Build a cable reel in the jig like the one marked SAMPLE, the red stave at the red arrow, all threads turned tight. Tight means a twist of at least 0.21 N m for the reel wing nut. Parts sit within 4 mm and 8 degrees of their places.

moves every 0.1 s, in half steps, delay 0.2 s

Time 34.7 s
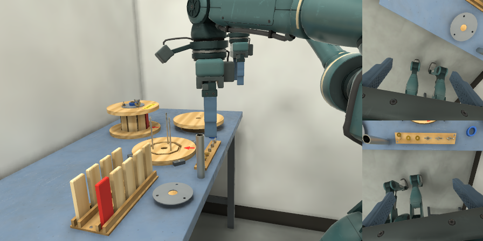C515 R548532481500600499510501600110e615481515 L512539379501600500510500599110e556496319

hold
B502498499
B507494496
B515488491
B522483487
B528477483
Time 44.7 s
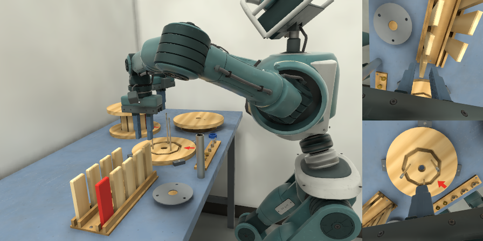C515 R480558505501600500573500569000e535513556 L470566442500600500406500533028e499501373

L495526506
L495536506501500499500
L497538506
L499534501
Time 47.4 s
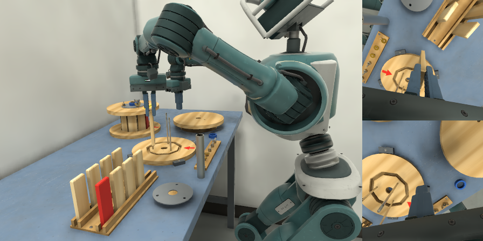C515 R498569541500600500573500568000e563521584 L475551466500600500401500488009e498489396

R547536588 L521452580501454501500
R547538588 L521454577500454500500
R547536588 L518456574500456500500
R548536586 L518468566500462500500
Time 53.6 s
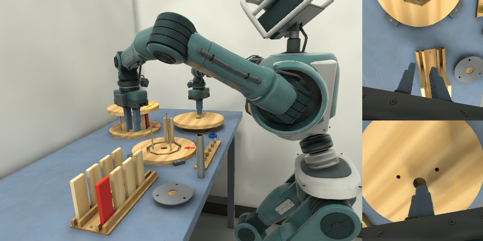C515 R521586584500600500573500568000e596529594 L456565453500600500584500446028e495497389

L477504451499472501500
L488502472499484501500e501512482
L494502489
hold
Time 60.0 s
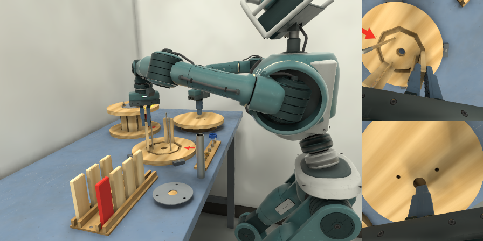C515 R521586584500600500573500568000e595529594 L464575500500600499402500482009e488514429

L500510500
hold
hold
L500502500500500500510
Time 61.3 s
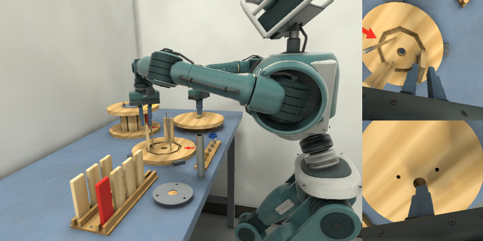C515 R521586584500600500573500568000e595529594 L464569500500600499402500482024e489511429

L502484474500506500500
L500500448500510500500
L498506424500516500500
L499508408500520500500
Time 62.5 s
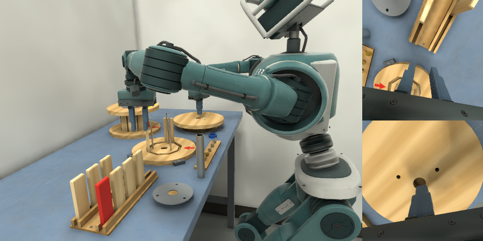C515 R521586584500600500573500568000e596529594 L464565452500600501401499517028e492511379

L500508415500518500500
L501506438500512500500e528510452
L500504465497506500500e516500477
L498500487
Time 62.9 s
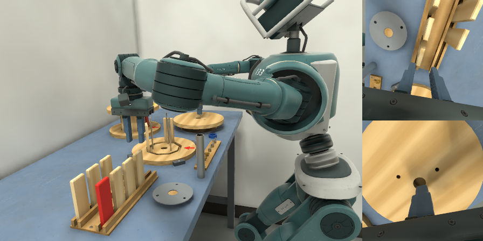C515 R521586584500600500573500568000e596529594 L464567432500600501405500531028e500516364

hold
hold
hold
hold
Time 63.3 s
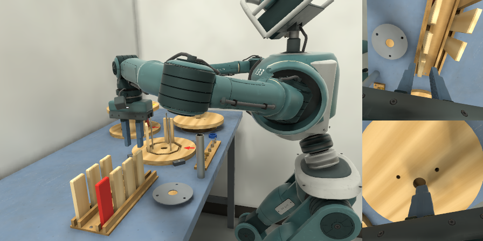C515 R521586584500600500573500568000e595529594 L464567429500600500406500533028e500515363

L500512500501502499497
L500526500500502497497
L500536500
L499538501
L500534500
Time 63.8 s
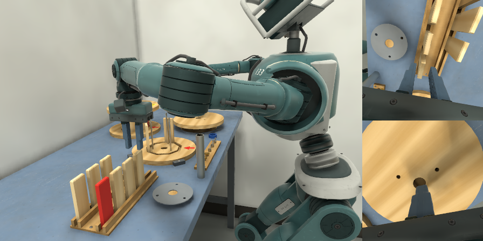C515 R521586584500600500573500568000e595529594 L464570429501600500406501534025e500517363

L500526500
L500514500
hold
hold
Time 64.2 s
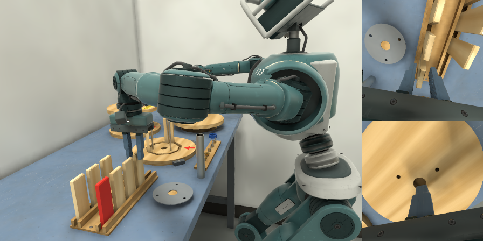C515 R521586584500600500573500568000e595529594 L464577429501600500406501534025e499519363

L500500500500500500475
hold
hold
hold
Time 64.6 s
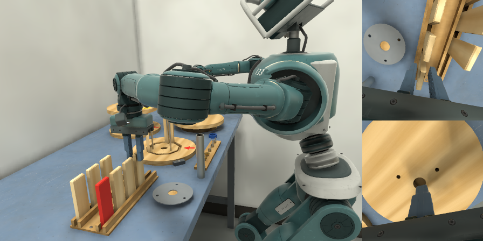C515 R521586584500600500573500568000e595529594 L464577429501600500406501534014e499519363

hold
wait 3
L500478500
L503454503
L508438515500504500500
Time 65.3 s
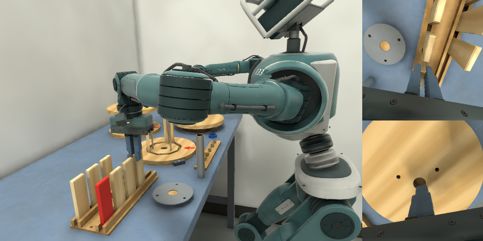C515 R521586584500600500573500568000e595529594 L464577429501600500406501534009e499519363

L514436532500508500500
L525456561500516500500e483468539
L534478587500522500500e474470557
L538490599500524500500e468476572
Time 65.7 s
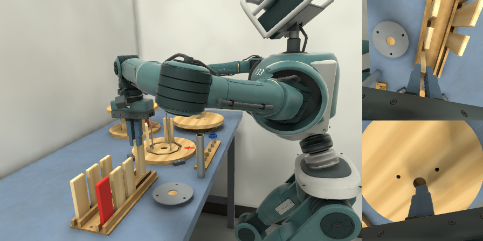C515 R521586584500600500573500568000e595529594 L466564434501600500407501538009e497513368

L541492602500524500500e471478577
L540492601500524500500
R500500500 L540492601501526499500
L540492601501526499500
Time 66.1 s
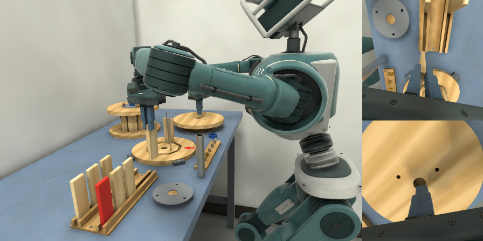C515 R521586584500600500573500568000e595529594 L476561459501600499417501556009e491508386

L540492601500524500500
L540494598501524501500
L535502588501522501500e500492582
L525530561501516499500e499506557
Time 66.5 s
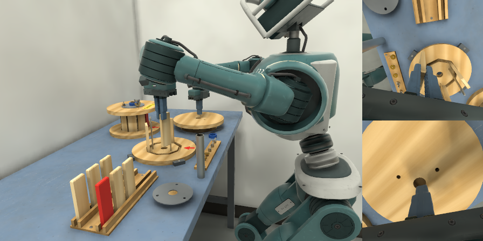C515 R521586584500600500573500568000e595529594 L485560481501600499430502571009e488506406

L512558534501508499500
L503562511
L500548500
L499526499
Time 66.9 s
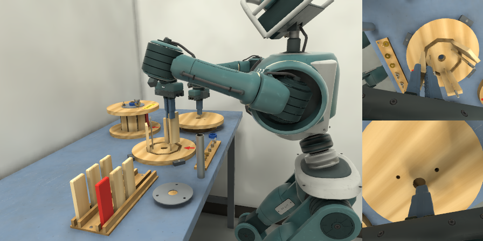C515 R521586584500600500573500568000e595529594 L488569490501600499435501576009e487510415

hold
L500500500
hold
L500500500
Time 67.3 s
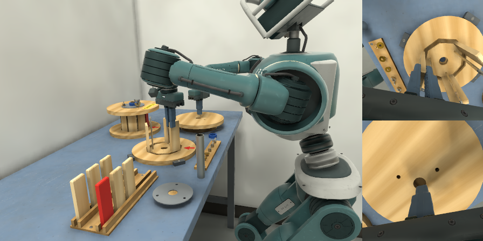C515 R521586584500600500573500568000e595529594 L488573490501600500435501576009e487511415

L495502506
L489506512
L492512509
L497516503
L500518500
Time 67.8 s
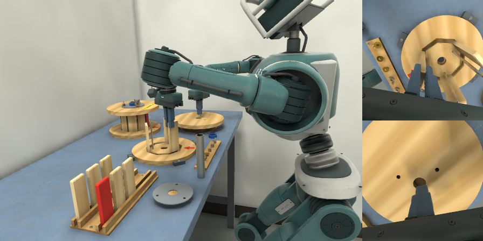C515 R521586584500600500573500568000e595529594 L487574491501600499435501576009e486512417

L500516500
L500510500
L500504500
hold
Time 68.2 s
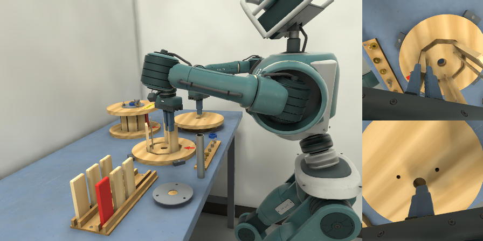C515 R521586584500600500573500568000e595529594 L487577492501600500435501576009e486514417

hold
L500502500500500500510
L500502500500500500509
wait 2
L500490500
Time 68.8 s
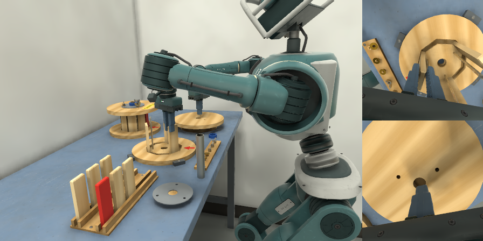C515 R521586584500600500573500568000e595529594 L487578492501600500435501576018e486514417

L500470500
L500446500500500500510
L500428500
L500432497
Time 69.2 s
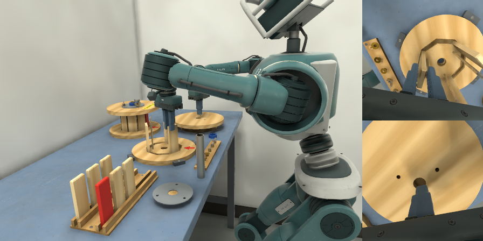C515 R521586584500600500573500568000e595529594 L487571492501600500435501576018e487511417

L498456496
L490480482500496500500
L475498460500490500500e500492462
L461506439500486500500e498500441
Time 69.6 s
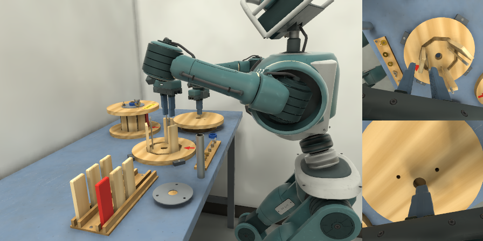C515 R521586584500600500573500568000e595529594 L486561491501600500435501576028e488507415

L451508424500484500500e498508429
L446508417500482500500
L445508415500480500500
L445508415500480500500
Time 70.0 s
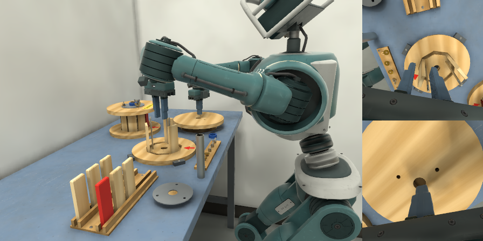C515 R521586584500600500573500568000e595529594 L477562476501600500427501568028e488508400

L445508415499480501500
L446508414499480501500
L446508414500482500500
L445506415500482500500e518508448
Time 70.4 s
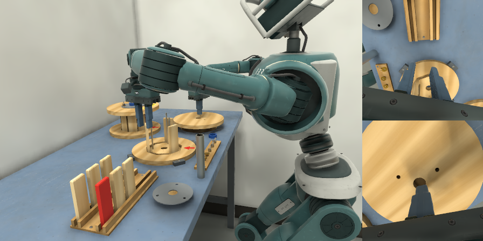C515 R521586584500600500573500568000e595529594 L464564455501600500416500555028e490511385

L445506415499480501500e517506456
L446506417499480501500e516510460
L448508418500482500500e514514464
L455506431500484500500e512512473
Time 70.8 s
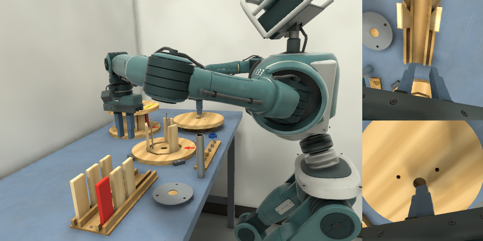C515 R521586584500600500573500568000e595529594 L453565439500600500410500543028e494514374

L467504450499488501500e508506483
L482502472499494501500e504502493
L494502489
L499500499
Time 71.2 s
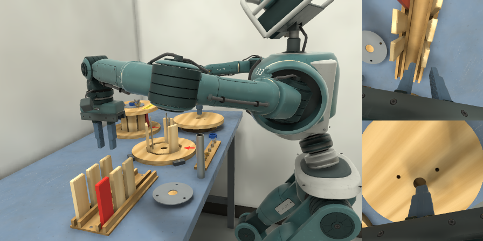C515 R521586584500600500573500568000e595529594 L444567426500600500406500534028e496516370

hold
hold
hold
hold
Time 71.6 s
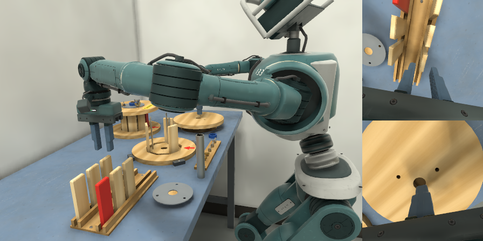C515 R521586584500600500573500568000e595530594 L444567425500600500406500534028e496516370

L499498501
hold
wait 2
L500512500500500500497
L500526500
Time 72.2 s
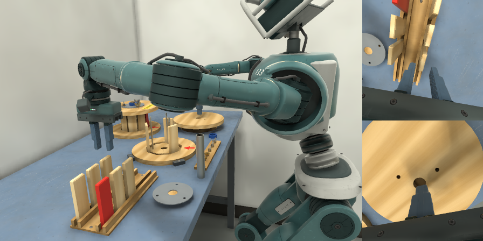C515 R521586584500600500573500568000e595530594 L444566425500600500406500534028e495515370

L500538500500500497500
L500540500
L500534500
L501526499
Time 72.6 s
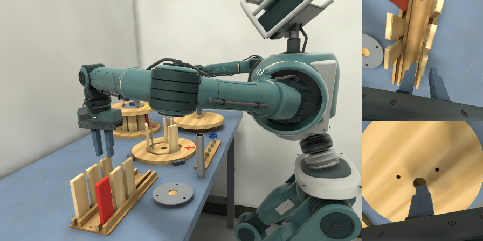C515 R521586584500600500573500568000e595530594 L444574425501600500406501534025e495518370

L500514500
hold
hold
L500500500500500500475
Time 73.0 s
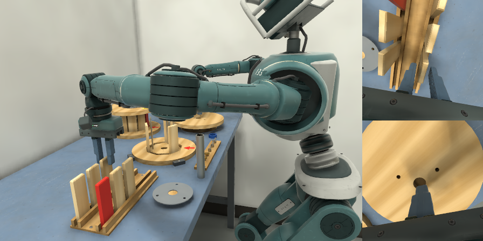C515 R521586584500600500573500568000e595530594 L444577425501600500406501534025e495520370

hold
hold
hold
hold
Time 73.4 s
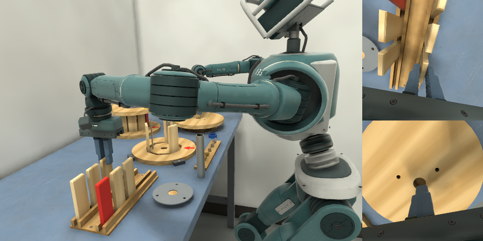C515 R521586584500600500573500568000e595530594 L444577425501600500406501534010e495520370

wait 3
L500480500
L501456501
L505432510500504500500
L506420522500506500500
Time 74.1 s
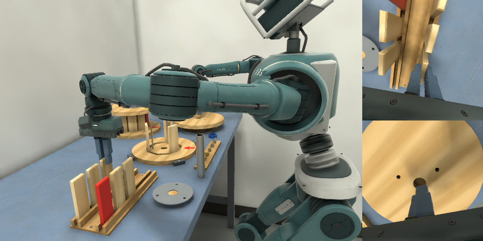C515 R521586584500600500573500568000e595530594 L444574425501600500406501534009e495518370

L514430549500512500500e491460536
L524446577500520500500e486466547
L527456591499522501500e483474556
L527460594500522500500e484474564
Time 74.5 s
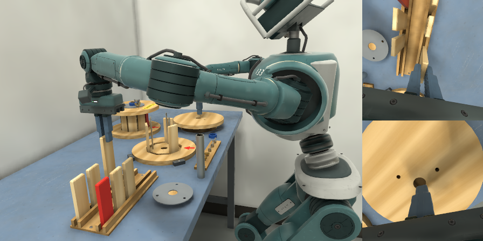C515 R521586584500600500573500568000e595529594 L446559433501600500409501541009e493511377

L527460594501524499500
L528460592500524500500
L528460592500524500500
L527460594500524500500
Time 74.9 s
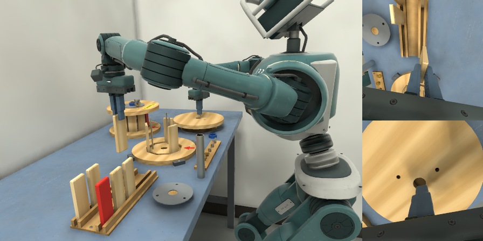C515 R521586584500600500573500568000e595529594 L453549456501600499418501558009e490506392

L527460594500524500500
L527460591501524501500
L527460591501522501500
L528462592500522500500
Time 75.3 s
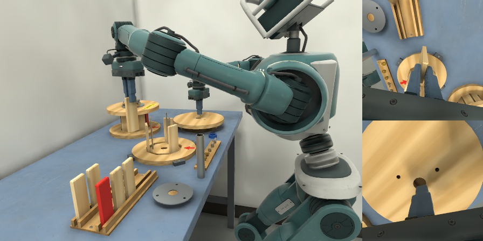C515 R521586584500600500573500568000e595529594 L458541474501600499429501570009e490501411

L528466595500524500500
L527472594500524500500
L525486587500522500500
L524500583501522501500
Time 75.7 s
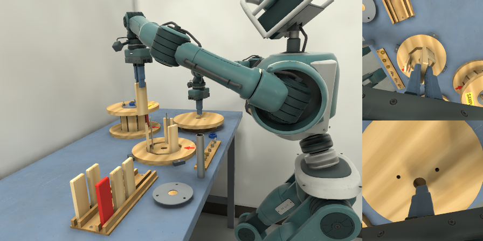C515 R521586584500600500573500568000e595529594 L465532498501600499445501583009e496499433

L522518579501520501500
L521534574500518500500
L518558569500516500500
L515578558500514500500
